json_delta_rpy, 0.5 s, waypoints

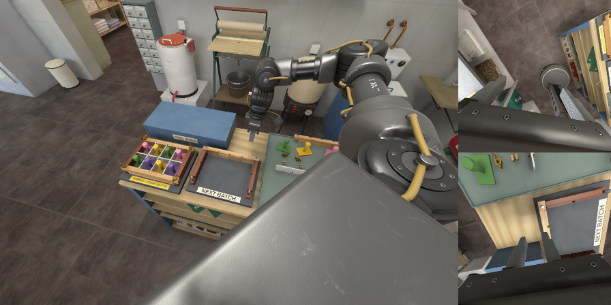R 473 -436 1040, 5 3 -100, -63 78 0, 32. L 415 481 1359, 0 0 -100, 0 -100 0, 110. Base. Head -36 53. Camera 111 -44 1607, 49 -36 -80, -59 -81 0

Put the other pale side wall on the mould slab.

{"right": {"position": {"x": -103.3, "y": -177.6, "z": -0.7}, "rotation": {"roll": -0.8, "pitch": 1.4, "yaw": 0.1}}, "left": {"position": {"x": -0.4, "y": 0.2, "z": -0.6}}}
